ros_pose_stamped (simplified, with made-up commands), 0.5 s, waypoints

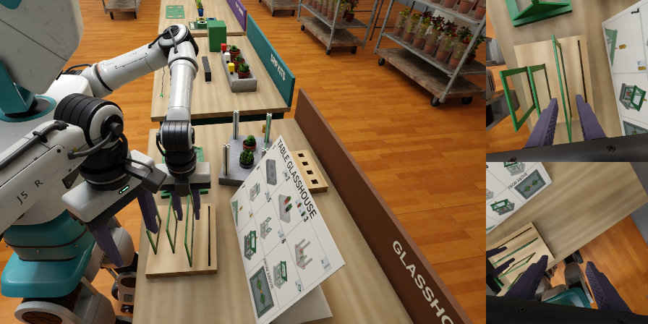R 301 -209 302, 0 0 -100, -57 -82 0, 72. L 363 -16 140, 0 0 -100, 100 6 0, 34. Base. Camera 476 -521 768, 4 75 -66, 100 -2 3
right_pose: {position: {x: 0.3013, y: -0.2093, z: 0.3019}, orientation: {x: 0.955, y: -0.297, z: 0.000, w: 0.001}}
right_gripper: {position: 0.0721}
left_pose: {position: {x: 0.3632, y: -0.0158, z: 0.1396}, orientation: {x: 0.685, y: 0.728, z: 0.001, w: 0.003}}
left_gripper: {position: 0.0341}
base: {forward: 0.0000, left: 0.0000, turn_left: 0.000}

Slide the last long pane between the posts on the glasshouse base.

right_pose: {position: {x: 0.3012, y: -0.2091, z: 0.3017}, orientation: {x: 0.955, y: -0.297, z: 0.000, w: 0.001}}
left_pose: {position: {x: 0.3628, y: -0.0157, z: 0.1196}, orientation: {x: 0.686, y: 0.728, z: 0.001, w: 0.003}}
left_gripper: {position: 0.0000}
base: {forward: 0.0002, left: 0.0000, turn_left: 0.000}
